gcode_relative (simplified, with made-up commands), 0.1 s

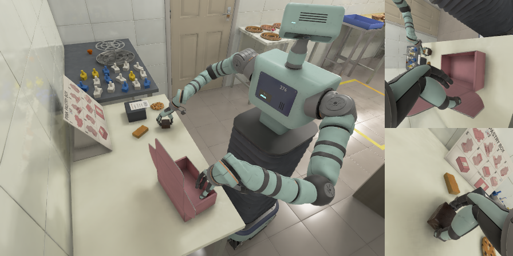R 381 -440 27, 0 0 -100, 91 -41 0, 50, tips 13 8 104, 17 70 105, 4 71 105. L 556 134 224, 47 0 -88, 47 85 24, 32, tips 13 -17 104, 18 -62 105, 4 -62 105. Base. Camera 830 433 871, -44 -60 -67, -83 56 5

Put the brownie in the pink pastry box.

T1 G91 G1 X-0.4 Y-0.3 Z10.1 A0.0 B0.0 C0.0 S34.1
T2 G91 G1 X0.0 Y0.0 Z0.0 A0.0 B0.0 C0.0 S31.8
